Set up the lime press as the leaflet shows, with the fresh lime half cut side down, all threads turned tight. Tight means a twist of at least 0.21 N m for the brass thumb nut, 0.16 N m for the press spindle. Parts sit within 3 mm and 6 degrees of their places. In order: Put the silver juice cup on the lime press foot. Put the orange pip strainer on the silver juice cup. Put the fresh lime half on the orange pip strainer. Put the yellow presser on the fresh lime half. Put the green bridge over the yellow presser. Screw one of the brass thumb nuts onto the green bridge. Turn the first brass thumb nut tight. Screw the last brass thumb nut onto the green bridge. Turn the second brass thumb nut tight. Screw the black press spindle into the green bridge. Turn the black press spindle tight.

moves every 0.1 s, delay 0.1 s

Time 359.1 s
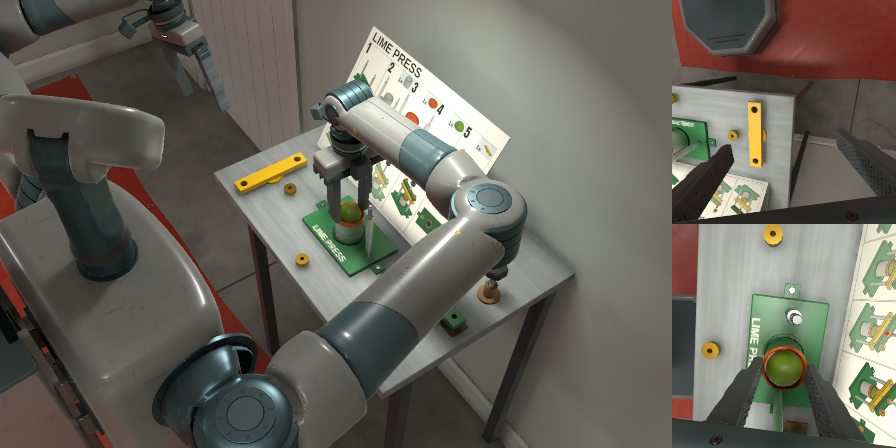C549 R505752473500600500585500553053e550679401 L432727529524596486433527570128e337674504

L530507488500506503500
L529504489501506504500
L527502490501505504500e532505518
L525500491502505504500
L523498492503505505500
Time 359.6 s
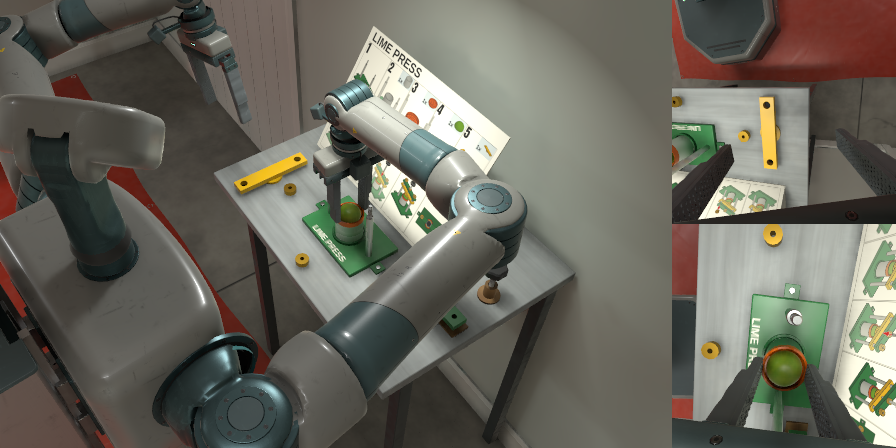C549 R505752473500600500585500553053e550679401 L443730525518597484438523575128e350682512

L522497492504505505500
L520496494504505505500
Re500501501 L518495495504504505500e523465509
L515494496504504505500e521460508
L514492497505503505500e519457507
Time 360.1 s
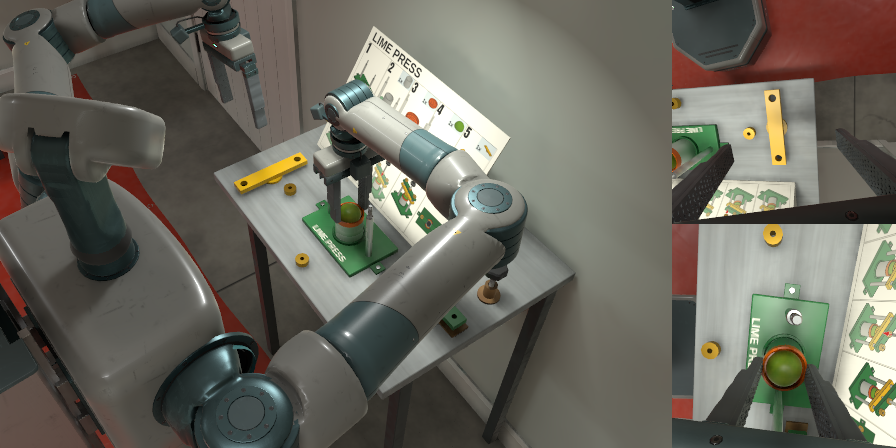C549 R505752473500600500585500553053e550679401 L451729523511599488441517579128e362682517

L512492498506503505500e520462506
L511491499506502505500e518469505
L508492500505502504500e517480504
R500499499 L507492500505502504500e516486504
L505492500504502503500e514489503
